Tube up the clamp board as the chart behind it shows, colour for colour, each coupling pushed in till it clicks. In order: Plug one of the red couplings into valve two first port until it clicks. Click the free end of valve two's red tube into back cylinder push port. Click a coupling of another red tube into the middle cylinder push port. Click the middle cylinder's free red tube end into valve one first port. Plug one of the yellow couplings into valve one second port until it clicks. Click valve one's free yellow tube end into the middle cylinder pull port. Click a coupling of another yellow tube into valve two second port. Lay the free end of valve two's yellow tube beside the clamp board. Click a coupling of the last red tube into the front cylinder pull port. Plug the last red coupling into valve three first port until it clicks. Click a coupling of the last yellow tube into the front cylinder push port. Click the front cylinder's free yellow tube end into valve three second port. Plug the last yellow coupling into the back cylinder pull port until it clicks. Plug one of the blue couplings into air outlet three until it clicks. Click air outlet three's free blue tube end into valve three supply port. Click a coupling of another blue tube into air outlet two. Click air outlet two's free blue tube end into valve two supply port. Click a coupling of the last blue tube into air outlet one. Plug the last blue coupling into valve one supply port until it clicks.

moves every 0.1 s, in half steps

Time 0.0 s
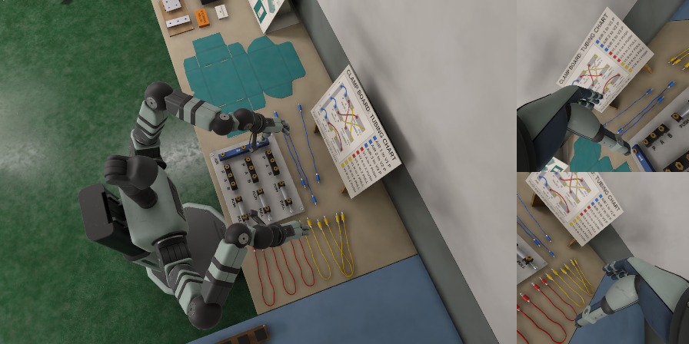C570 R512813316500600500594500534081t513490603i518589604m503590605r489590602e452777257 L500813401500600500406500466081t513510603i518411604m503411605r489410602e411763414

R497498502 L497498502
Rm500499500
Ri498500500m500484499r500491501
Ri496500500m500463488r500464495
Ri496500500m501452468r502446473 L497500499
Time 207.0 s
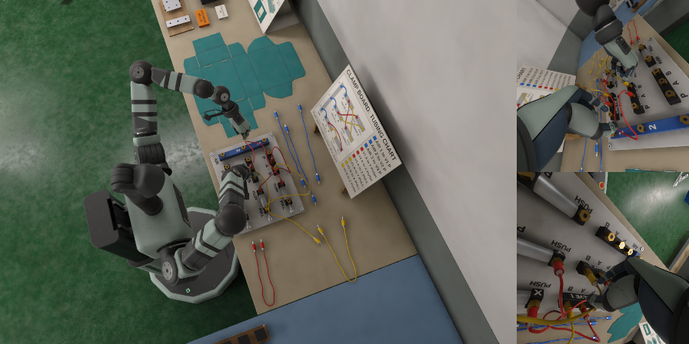C570 R481874390570566528428562532014t513521605i512558605m505537562r491534555e468779319 L467854423500600500427500569013t512478604i513443606m506463562r492466555e384793455

R502496499
R506494501
R504498499
R501506497
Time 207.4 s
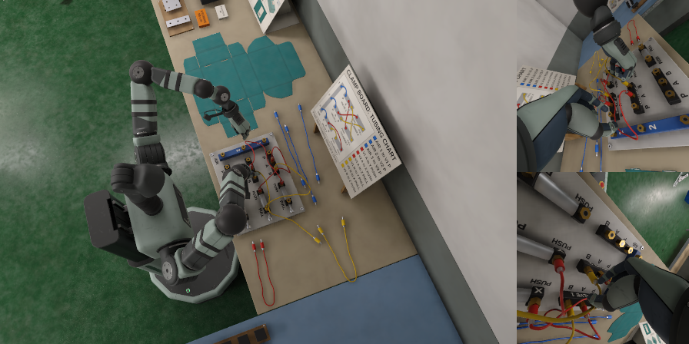C570 R482874390570566528428562532013t513522605i512558605m505537562r491534555e468779319 L467854423500600500427500569013t512478604i513443606m506463562r492466555e384793455

R496510498
R493512500
R493514500
R494516499i500504501
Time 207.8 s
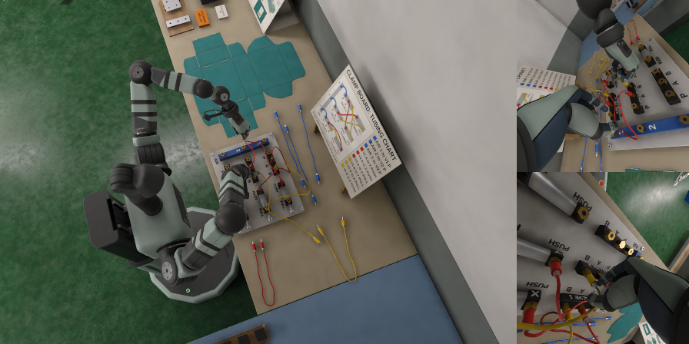C570 R481876391570565529429562533010t513521605i513551604m505537562r491534555e468780321 L467854423500600500427500569013t512478604i513443606m506463562r492466555e384793455

R498516497i500507502
R499516496i500510502
R499516496i499513503
R499516496i499515503
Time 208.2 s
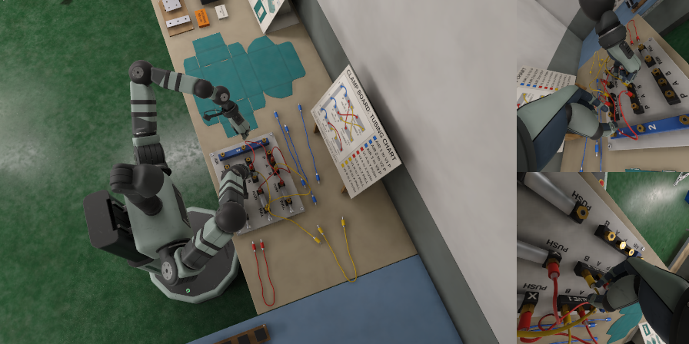C570 R480877391570565529429562533009t513521605i514547603m505537562r491534555e468781322 L467853423500600500427500569013t512478604i513443606m506463562r492466555e384793455

R501518494i498518504
R503520493t499501500i498520504
R505520492t499501499i498523504
R505522492i498525504
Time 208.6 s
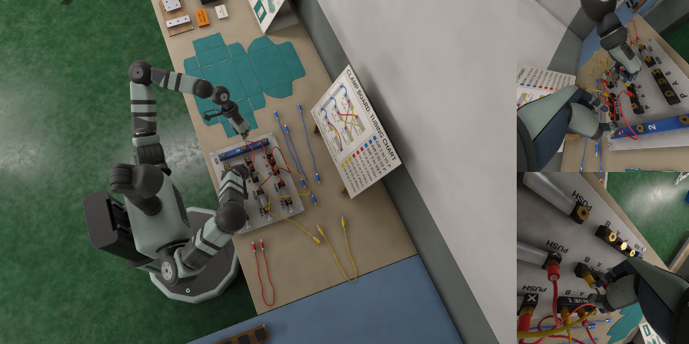C570 R480878391570565529429562533008t513522605i514548603m505537562r491534555e468781322 L467854423500600500427500569013t512478604i513443606m506463562r492466555e384793455

R504518495i498526503
R504520495i498528503
Ri498529503
Ri498532502
Rt500500501i498534502
Ri498535502
R503516493i498537502
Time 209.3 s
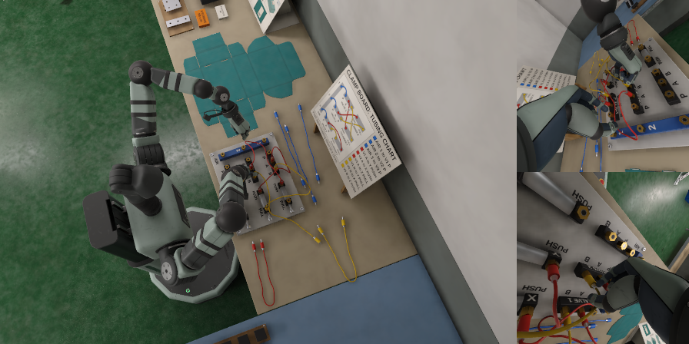C570 R480878391570565529429562533008t512522605i514548603m505537562r491534555e468781322 L467853423500600500427500569013t512478604i513443606m506463562r492466555e384793455

R494496483498500501500i498539501
R488472470500500500500
R494448458504506502500t500499500i500517499
R510428446506514506500i500482501e499462422
